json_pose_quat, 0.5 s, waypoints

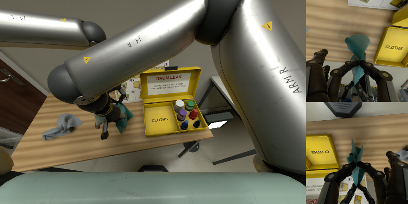R 358 178 218, 23 7 -97, -17 98 3, 0, tips 0 -11 145, 23 78 145, 0 7 147, -23 78 145. L 465 195 222, -14 0 -99, 17 -98 -2, 0, tips 0 15 144, 23 -78 145, 0 -2 145, -23 -78 145. Base. Head 0 52. Camera 130 2 648, 61 0 -79, 0 -100 0
{"right": {"position": [0.358, 0.178, 0.218], "rotation": [0.119, -0.084, 0.989, 0.026], "gripper": 0.000, "thumb": [0.000, -0.011, 0.145], "index": [0.023, 0.078, 0.145], "middle": [0.000, 0.007, 0.147], "ring": [-0.023, 0.078, 0.145]}, "left": {"position": [0.465, 0.195, 0.222], "rotation": [0.005, -0.994, -0.087, 0.073], "gripper": 0.000, "thumb": [0.000, 0.015, 0.144], "index": [0.023, -0.078, 0.145], "middle": [0.000, -0.002, 0.145], "ring": [-0.023, -0.078, 0.145]}, "base": [0.000, 0.000, 0.000], "head": [0.002, 0.906]}

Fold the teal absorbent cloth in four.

{"right": {"position": [0.358, 0.176, 0.219], "rotation": [0.122, -0.087, 0.989, 0.021], "thumb": [0.000, 0.003, 0.139], "middle": [0.000, -0.015, 0.136], "ring": [-0.023, 0.079, 0.145]}, "left": {"position": [0.465, 0.192, 0.223], "rotation": [0.003, -0.994, -0.086, 0.071], "thumb": [0.000, 0.004, 0.139], "middle": [0.000, 0.013, 0.136]}, "base": [-0.002, 0.012, 0.000]}
